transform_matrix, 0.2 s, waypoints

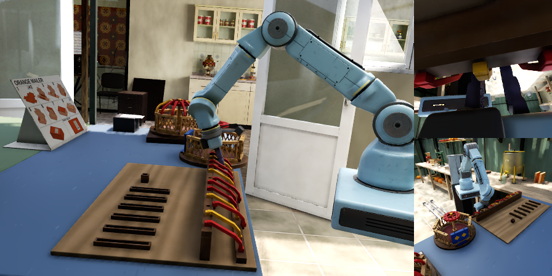R 549 -12 67, -36 -13 -93, 34 -94 0, 20. Base. Camera 188 1093 393, 35 -91 -21, -93 -37 7
matrix: 0.871 0.339 -0.356 0.549 0.313 -0.941 -0.129 -0.012 -0.379 0.001 -0.926 0.067; gripper: 0.020
base: 0.000 0.000 0.000

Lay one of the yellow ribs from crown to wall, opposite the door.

matrix: 0.871 0.339 -0.355 0.549 0.313 -0.941 -0.129 -0.013 -0.378 0.001 -0.926 0.066
